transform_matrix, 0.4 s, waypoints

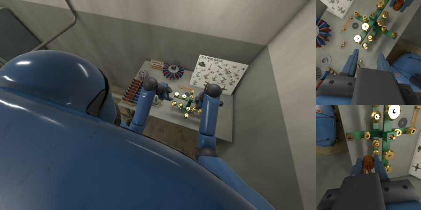R 529 5 1098, 16 7 -98, 92 36 17, 29. L 457 192 1157, 52 -29 -80, -75 -60 -27, 48. Base. Camera 80 36 1752, 40 27 -88, 56 -83 0
right matrix: -0.363 0.918 0.156 0.529 0.932 0.356 0.074 0.005 0.012 0.172 -0.985 1.098; gripper: 0.029
left matrix: 0.405 -0.753 0.518 0.457 -0.745 -0.601 -0.291 0.192 0.530 -0.268 -0.804 1.157; gripper: 0.048
base: 0.000 0.000 0.000

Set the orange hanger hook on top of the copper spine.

right matrix: -0.376 0.926 0.047 0.567 0.927 0.375 0.019 0.061 0.000 0.051 -0.999 1.106; gripper: 0.019
left matrix: 0.406 -0.754 0.517 0.460 -0.744 -0.601 -0.291 0.193 0.530 -0.266 -0.805 1.155
base: -0.001 0.000 0.000
